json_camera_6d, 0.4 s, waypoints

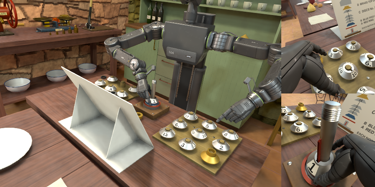R 56 31 1110, 45 84 30, -20 42 -88, 44, tips 13 1 105, 13 79 106, 6 38 53, -9 36 47, -18 35 43. L 342 94 856, -42 56 71, 73 -26 64, 58, tips 13 9 103, 13 -87 104, 5 -37 62, -9 -34 56, -18 -33 50. Base. Camera 1346, 8 -89 -45
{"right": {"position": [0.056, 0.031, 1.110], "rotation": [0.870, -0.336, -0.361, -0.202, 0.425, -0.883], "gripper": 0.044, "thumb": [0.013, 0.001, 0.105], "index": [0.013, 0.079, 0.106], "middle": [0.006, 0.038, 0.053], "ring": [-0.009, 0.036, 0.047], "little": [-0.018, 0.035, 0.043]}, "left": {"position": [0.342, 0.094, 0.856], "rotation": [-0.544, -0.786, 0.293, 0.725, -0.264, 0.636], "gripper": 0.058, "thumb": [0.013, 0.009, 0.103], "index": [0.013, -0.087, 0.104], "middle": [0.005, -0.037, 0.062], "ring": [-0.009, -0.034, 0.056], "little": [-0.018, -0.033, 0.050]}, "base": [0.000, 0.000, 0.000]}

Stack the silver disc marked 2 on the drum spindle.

{"right": {"position": [0.055, 0.031, 1.110], "rotation": [0.870, -0.337, -0.361, -0.202, 0.425, -0.883], "gripper": 0.029, "thumb": [0.013, 0.013, 0.105], "index": [0.014, 0.067, 0.106], "middle": [0.006, 0.038, 0.053], "ring": [-0.009, 0.036, 0.047], "little": [-0.018, 0.035, 0.043]}, "left": {"position": [0.339, 0.208, 0.862], "rotation": [-0.507, -0.802, 0.317, 0.758, -0.239, 0.607], "gripper": 0.059, "thumb": [0.013, 0.009, 0.103], "index": [0.012, -0.088, 0.104], "middle": [0.004, -0.037, 0.063], "ring": [-0.009, -0.034, 0.056], "little": [-0.018, -0.033, 0.050]}, "base": [0.000, 0.000, 0.000]}
